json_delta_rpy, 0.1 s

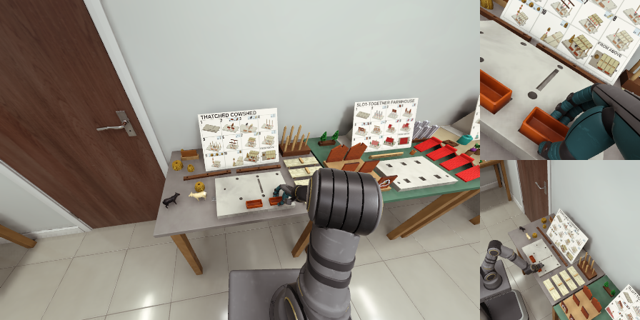R 438 -19 38, -4 32 -95, 99 15 1, 28, tips 13 19 104, 20 59 105, 5 59 105. Base. Camera 23 157 661, 74 -2 -68, -2 -100 0

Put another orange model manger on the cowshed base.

{"arm": {"position": {"x": 0.0, "y": 0.1, "z": 1.7}, "grip": 0.38, "thumb": {"thumb_x": -0.1, "thumb_y": -2.1, "thumb_z": 0.0}, "index": {"index_x": 0.1, "index_y": 1.1, "index_z": 0.0}, "middle": {"middle_x": 0.0, "middle_y": 1.0, "middle_z": 0.0}}}
